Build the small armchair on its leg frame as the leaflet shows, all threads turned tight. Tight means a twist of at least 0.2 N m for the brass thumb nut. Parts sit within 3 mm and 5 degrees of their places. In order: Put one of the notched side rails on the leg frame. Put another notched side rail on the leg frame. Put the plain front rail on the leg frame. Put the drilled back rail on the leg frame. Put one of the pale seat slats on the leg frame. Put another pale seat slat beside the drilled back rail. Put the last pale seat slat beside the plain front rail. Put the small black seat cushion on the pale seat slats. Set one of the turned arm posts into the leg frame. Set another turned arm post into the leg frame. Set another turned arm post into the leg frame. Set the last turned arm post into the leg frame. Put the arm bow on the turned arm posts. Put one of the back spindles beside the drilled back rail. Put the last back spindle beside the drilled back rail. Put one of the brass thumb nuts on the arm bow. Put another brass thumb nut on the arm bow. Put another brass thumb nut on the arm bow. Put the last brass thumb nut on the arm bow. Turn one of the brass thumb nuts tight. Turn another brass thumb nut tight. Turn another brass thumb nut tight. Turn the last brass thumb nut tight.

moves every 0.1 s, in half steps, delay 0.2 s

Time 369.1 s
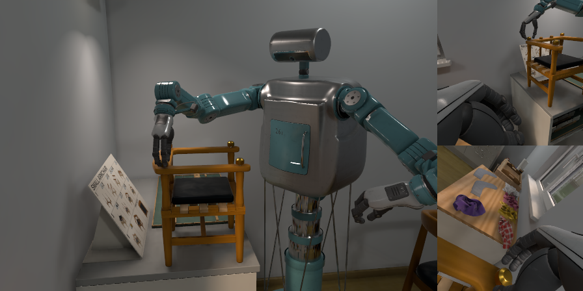C513 R458568510500600501481501402033t514523624i524570626m506571625e486541597 L585588446491580560600506507008t515465624i524442625m506441625e636563482

R532470550500486500500t500503500i500498500m500499500
R546518571500484500500t500499501i500501500
R550552581500482500500
R551558578500482498500i500501500
R544552564501486498500
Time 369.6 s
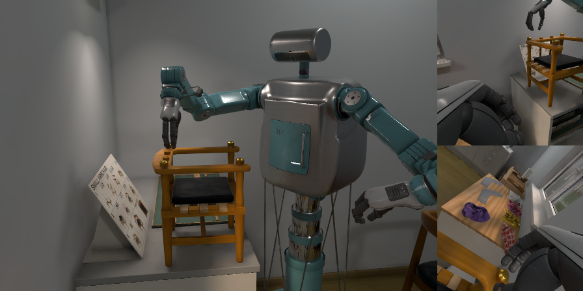C513 R465559520499600500490500401027t515526624i524568625m506568625e480542606 L585588446491580560600507507008t515465624i524442625m506441625e636563482

R533542546501490498500
R518526524
R506510509
hold
hold
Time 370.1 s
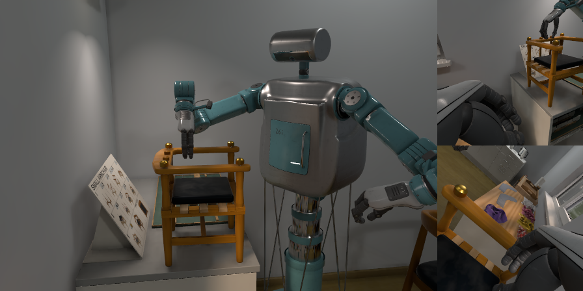C513 R475570534500600500501500400029t515525625i524569625m506568625e477556621 L585588446491580560600507507008t515465624i524442625m506441625e636563482

R500496500 L500496500
R500488500e500486502 L500488500e496492501
R500478500e504476501 L502478500e494480501
R500466502e508466500 L502466500e495468503
R500458502e510462498 L500458502e494462501
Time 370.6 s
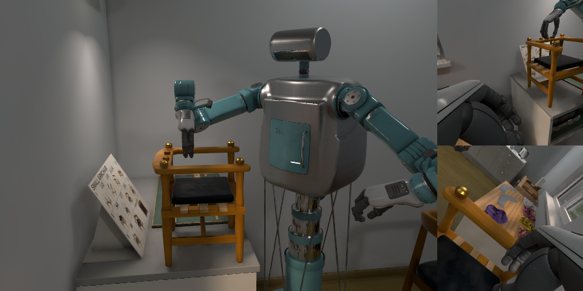C513 R475568534500600500501500400029t515525625i524569625m506568625e476555621 L585586446491580560600506507008t515465624i524442625m506441625e635563482

R500448500e509454496 L498448500e494458501
R500452500e509456496 L500452500e494458501
R500458500e508458498 L500458500e494458501
R500462500e508460500 L500460500e495458503
R500460500e508458500 L500460500e497456503
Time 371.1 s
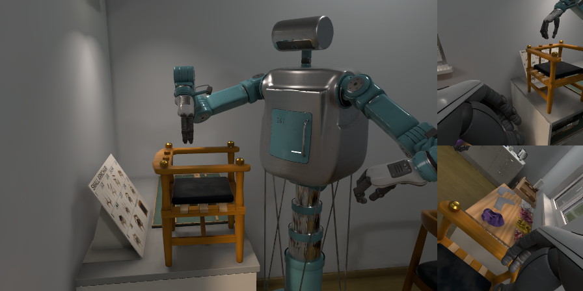C513 R475557535500600500501500400029t515525625i524569625m506568625e479545620 L586574446491580560600506507008t515465624i524442625m506441625e634553482

R500458500e508458498 L500458500e497456503
R502460500e508460498 L500460500e496458501
R500462500e508460498 L500462500e496460501
R500462498e506460501 L500464500e497460503
R500460498e506458499 L500460500e496458501
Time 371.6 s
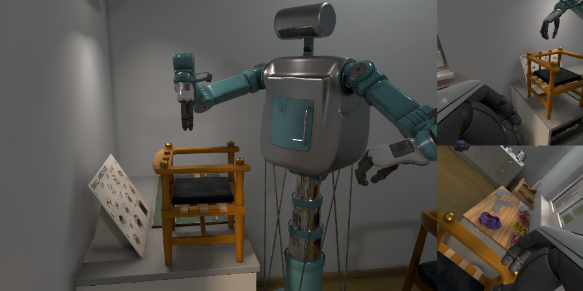C513 R475546535500600500501500400029t515525625i524569625m506568625e481534620 L586564446491580560600506507008t515465624i524442625m506441625e633542483

R500462500e506460499 L500460500e496458501
R500464500e506462501 L500462500e496458501
R500460500e506460499 L498460500e496458501
R498460500e506460499 L498462500e496458501
R498460500e506460499 L500462498e496458501
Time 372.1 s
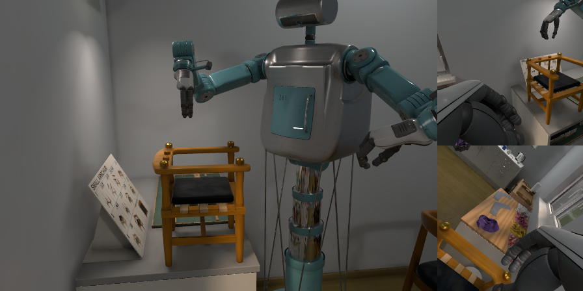C513 R475536534500600500501500400029t515525625i524569625m506568625e482523620 L586553446491580560600506507008t515465624i524442625m506441625e632531483

R500462500e506462499 L500460498e496458501
R502462500e506462499 L500462500e496460501
R500462500e506462499 L500462500e496460501
R500464500e506464499 L500464500e494460501
R500472500e506468501 L500470500e495462503
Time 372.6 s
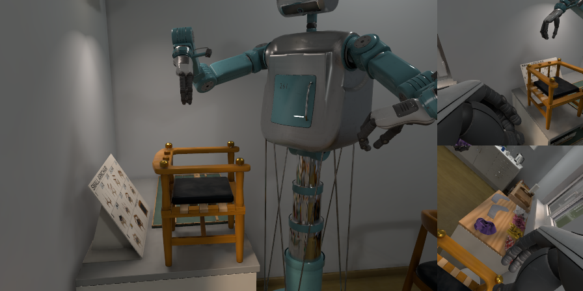C513 R475525534500600500501500400029t515525625i524569625m506568625e484513619 L585543446491580560600506507008t515465624i524442625m506441625e631520483

R500482500e506480499 L500482500e497474503
Le498490500
hold
hold
hold
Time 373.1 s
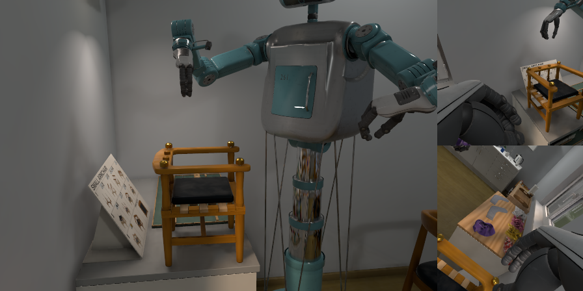C513 R475520535500600500501500400029t515525625i524569625m506568625e485507619 L585538446491580560600506507008t515465624i524442625m506441625e629512484

hold
R500500500
B501503495
B502510485
R500500498 B505520471
B508529457
